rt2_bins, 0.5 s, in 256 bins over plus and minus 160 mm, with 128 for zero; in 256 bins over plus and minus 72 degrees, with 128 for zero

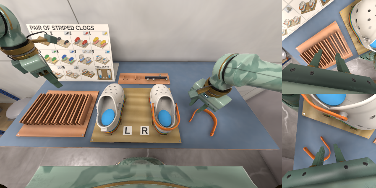R 372 -242 84, 0 0 -100, 86 52 0, 30. L 444 350 171, 0 0 -100, -71 -70 0, 44. Base. Head 0 55. Camera 179 0 457, 57 0 -82, 0 -100 0

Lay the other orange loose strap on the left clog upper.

0 130 108 113 128 128 158 185 128 128 128 128 128 128 153 128 128 128 128 128
